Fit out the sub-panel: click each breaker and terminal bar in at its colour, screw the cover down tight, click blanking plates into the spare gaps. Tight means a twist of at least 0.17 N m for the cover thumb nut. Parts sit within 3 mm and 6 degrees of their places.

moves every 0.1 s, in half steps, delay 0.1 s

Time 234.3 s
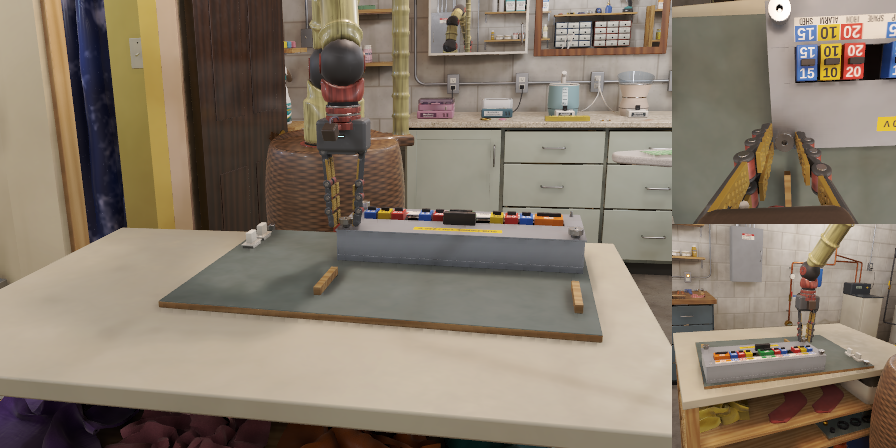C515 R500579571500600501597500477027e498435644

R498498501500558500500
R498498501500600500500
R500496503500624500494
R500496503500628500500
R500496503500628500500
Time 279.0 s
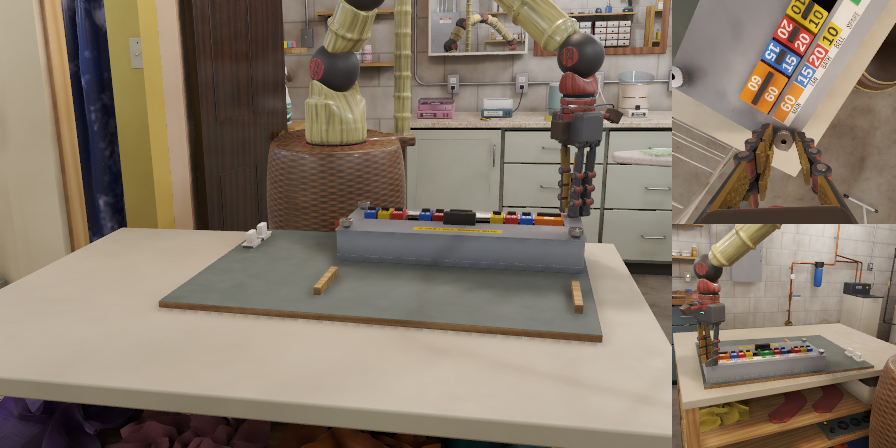C515 R608579579500600501448499585029e550452646

R497496500499374498500
R498496501499374498500
R497496503500372500500
R497496503498372501500
R497496500498372501500
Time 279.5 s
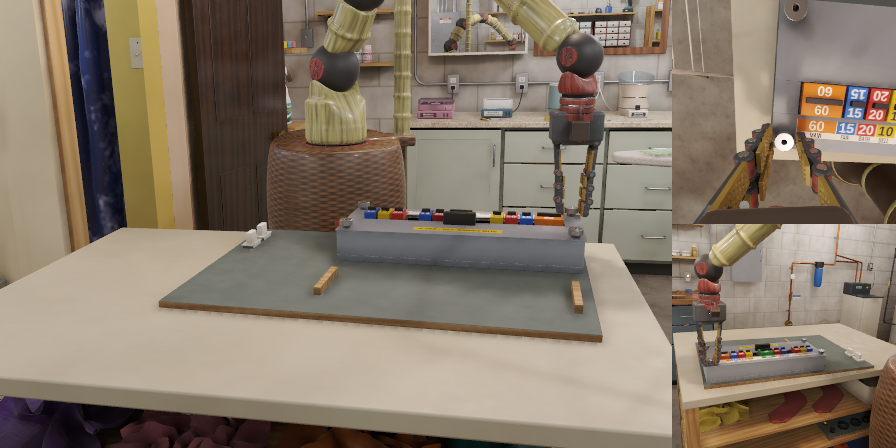C515 R608579579500600501400500504029e550452646

R498496501500372500500
R498496501500372500500
R498496501500372500500
R498496501500372500500
R498496501500374500500
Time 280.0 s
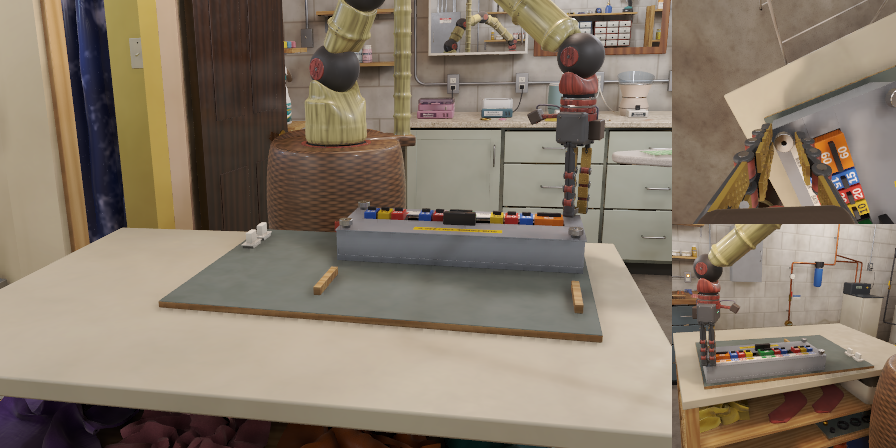C515 R609579579500600501462501408029e550452646

R497496503499374498500
R497496503499372498500
R497496503499372498500
R497496503498372501500
R498496501498372501500
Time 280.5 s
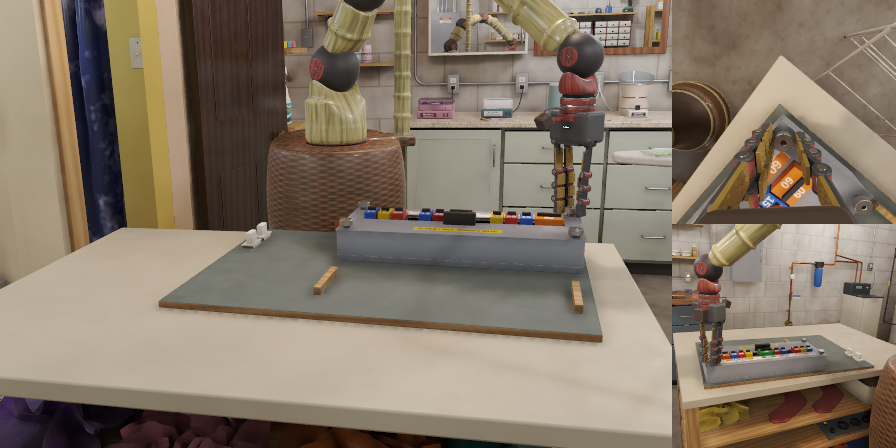C515 R608579579500600501565501424029e550452646

R500496503500372500500
R498496504499374498500
R497496503499374498500
R497496503499380498489
R498496501500414500500
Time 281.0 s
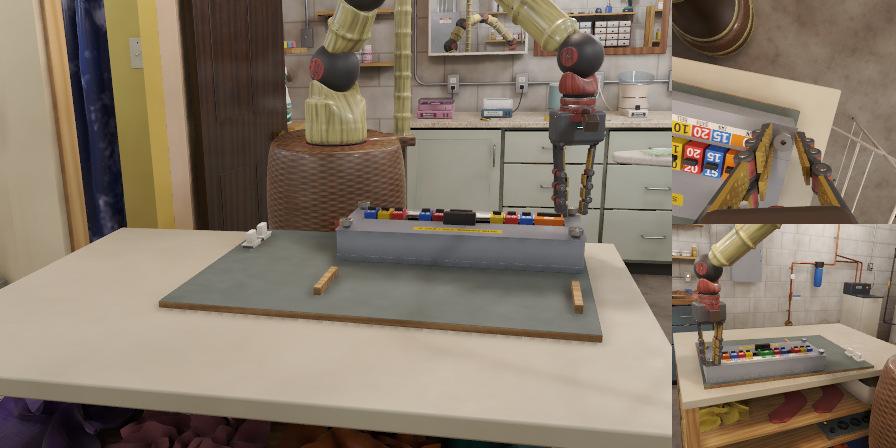C515 R609579579500600501598500521029e550452646

R498496501500456500500
R497496503500492500500
R497496503500516500500
R497494503500558500500
R500494503500598500500
